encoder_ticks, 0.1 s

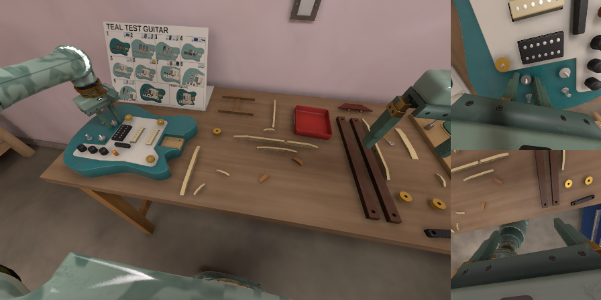R joints 116 61 -88 120 -117 126 -163, 393 -265 1120, 0 0 -100, 0 -100 0, 110. L joints 88 58 -90 64 119 -96 -80, 538 492 921, 0 0 -100, -91 42 -1, 28. Torso joints 328. Base. Head 10 52. Camera 144 13 1357, 61 11 -79, 17 -98 0
3368,2738,1048,3418,716,3482,195,110,3051,2714,1021,2779,3396,953,1138,28,328,0,0,2048,2162,2639

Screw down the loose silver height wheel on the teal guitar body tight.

3367,2737,1048,3418,716,3482,195,110,3071,2708,986,2769,3412,961,1465,28,328,0,0,2048,2160,2640
